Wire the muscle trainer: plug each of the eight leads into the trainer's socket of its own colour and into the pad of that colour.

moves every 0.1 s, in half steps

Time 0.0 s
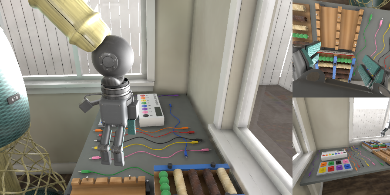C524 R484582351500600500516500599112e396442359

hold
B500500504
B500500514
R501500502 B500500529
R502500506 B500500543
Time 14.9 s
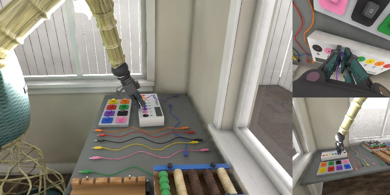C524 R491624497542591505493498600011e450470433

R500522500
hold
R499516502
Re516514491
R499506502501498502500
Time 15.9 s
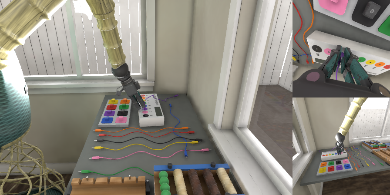C524 R491624497542591505493498600011e450470432

hold
hold
hold
R500500500500500500510
hold
hold
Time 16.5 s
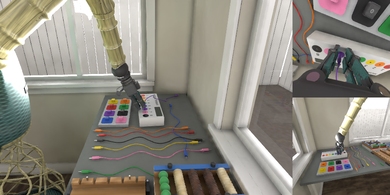C524 R491624497542591505493498600021e450470432

hold
R498492501
R499472502498500499500
R501446502496498499500
R501414504497496503500e483458445
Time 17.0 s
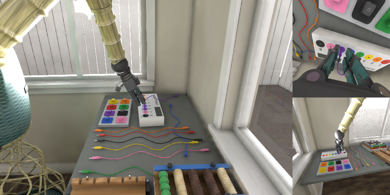C524 R491616498542591503492500600021e448466430

R505396505499488504515e493460413
R514404506498474509500e516480392
R522424511496460516500e543512385
R528448517495450518500e560540392
R530468519494446516500e567560411
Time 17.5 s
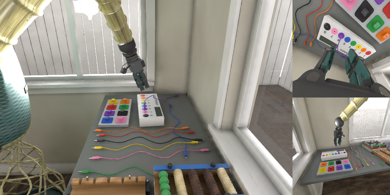C524 R496595501529595512460501591036e454465404

R532480520492444517500e566572432
R534488524490444515500e561578457
R536494525488442516500
R536496527487440514500
R539496529485440512500
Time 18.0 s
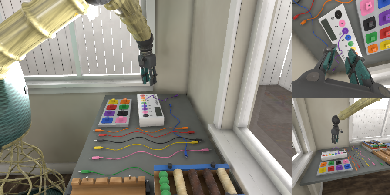C524 R505592507508599511418500557036e469485394

R538496531482438509500e532562541
R539496537481438507500e525556555
R541498536481438505500e516548568
R542496538480436503500e508540581
R541496543479436499500e501536587
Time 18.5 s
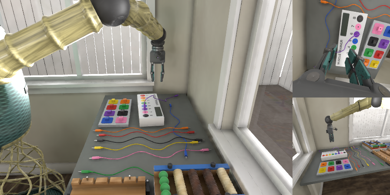C524 R517590517499600494400499501036e475499410

R539496545478436496500e494530591
R539496545478434494500e487524591
R538496548479434491500e482520586
R536498550480434489500e480518580
R536500550481434484500e480514572
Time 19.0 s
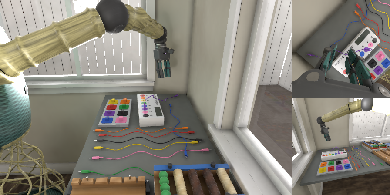C524 R527590530514597478418499443036e472507433

R537502552483434482500e479510560
R533506553485434481500e482510548
R533510553486432479500e485504535
R533514553489432476500e489500522
R529518554493432475500e494498510
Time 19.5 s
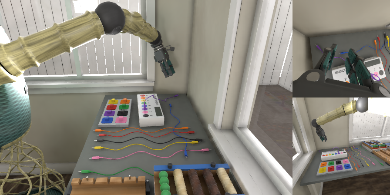C524 R536593544543589484466499406036e468510446

R529522554495432474500
R529526554497432474500e506504490
R529534554501432475500e513510478
R529542552505432474500e518518476
R530552550508434475500e520528476
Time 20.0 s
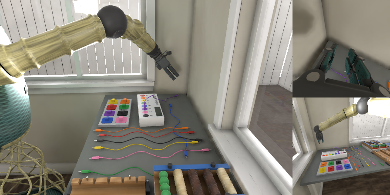C524 R545602559563576517527499404036e470513444

R528566550511438478500e524546481
R528584550511446480500e523566492
R524596543510460485500e517578508
R517594533508478490500e507576519
R510578520505492495500e501564520
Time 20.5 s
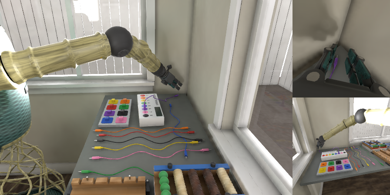C524 R552625570562565544559499419036e474530445

R503554510e501546512
R499530502
R498512499
hold
hold
R500500500
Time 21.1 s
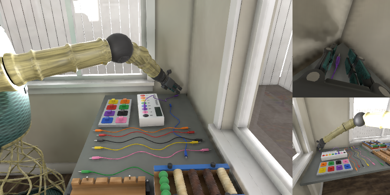C524 R552631570562564545559500419036e474537447

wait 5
R499500498
hold
hold
hold
R498512501500498500489
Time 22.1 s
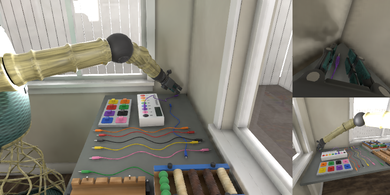C524 R552631570562564545559500419036e474537447

R496526501500498500485
R496530501
R498522501
R498512501
R498508501
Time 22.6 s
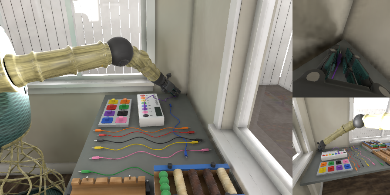C524 R551637570562564545560500420021e474540448

hold
hold
R498502501500500500479
hold
hold
R500502500
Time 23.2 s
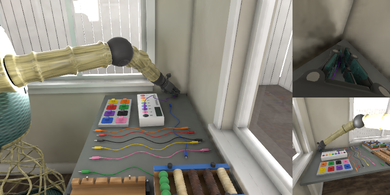C524 R551637570562564546560500420011e474541448

hold
hold
R500484500
R498462499e503474487
R482430488499498502500e506442469
R464412475496496507500e505414459
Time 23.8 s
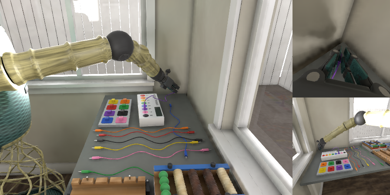C524 R549627569561565546560500420011e475534445

R442416462490492515500e503402449
R425432454483488521500e502408446
R418450450478486527500e503428443
R412466445475484530500e507452442
R408480444471482531500e509472448
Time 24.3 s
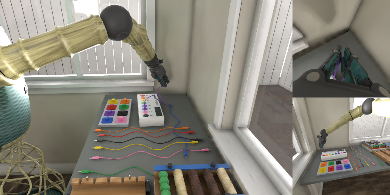C524 R528612555540583539569500428011e475513430

R406488445469480531500e510486454
R404498445469480529500e509494464
R404504443467480530500e506498476
R402508444464480528500e503500487
R402508444464482528500e501502498
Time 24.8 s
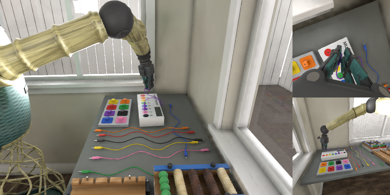C524 R502612540512598516581499442011e477510421

R400508444462482527500e498500509
R400508444459480526500e495500518
R400508444459480524500e492500525
R397510443459480524500e491500529
R397512443458480522500e488500541
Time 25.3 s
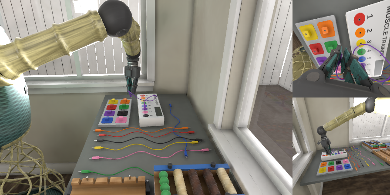C524 R475615524491598480591500458011e476509425

R397512443456482520500e486504547
R399514442453482519500e486512554
R404518443455482516500e484514556
R418524452458484514500e485522558
R436528462464488512500
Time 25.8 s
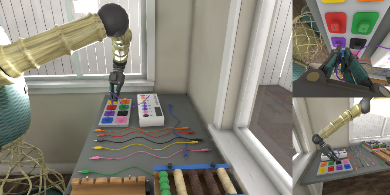C524 R450620510484581443596500473011e472511438

R463530479477494506500
R488528493490498503500
R498516499
hold
hold
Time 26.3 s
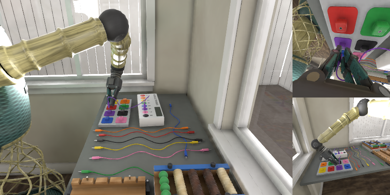C524 R447625508484576437597500475011e471516444

hold
hold
hold
R501504502498500501500
R501508502
R501510502498500501500
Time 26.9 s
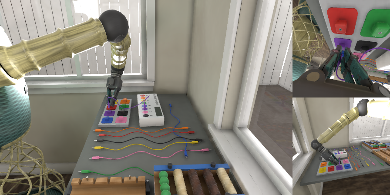C524 R448625508483575437597500475011e471517445

R500508500
R500510500
R500510500
R500506500
hold
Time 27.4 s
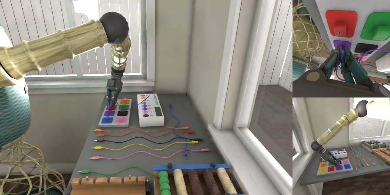C524 R448627509483575436597500475011e471518446

hold
R500508500502500499500
R500514500
R500518500504500499500
R500518500
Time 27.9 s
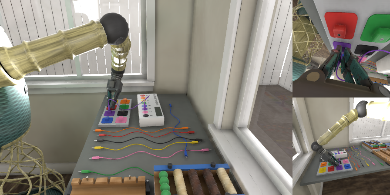C524 R447629509483575436597500475011e471519446

R502522499
R501524498
hold
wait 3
R499508498502500499500
R499500498
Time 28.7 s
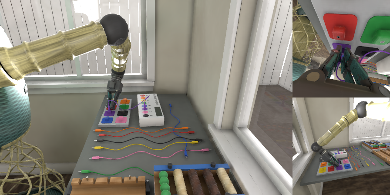C524 R448630509483575436597500475011e470520447

hold
hold
hold
R500500500498500501510
hold
